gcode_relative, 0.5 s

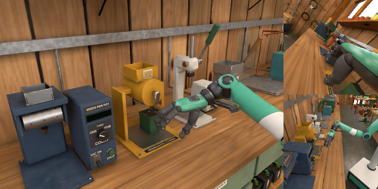R 668 -332 127, 47 10 -88, 78 40 47, 81, tips 21 7 153, 34 108 154, 9 109 155. Camera 651 380 539, 16 -92 -35, -99 -16 -3

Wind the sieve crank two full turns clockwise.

G91 G1 X-35.4 Y35.5 Z25.3 A0.0 B0.0 C0.0 S80.2
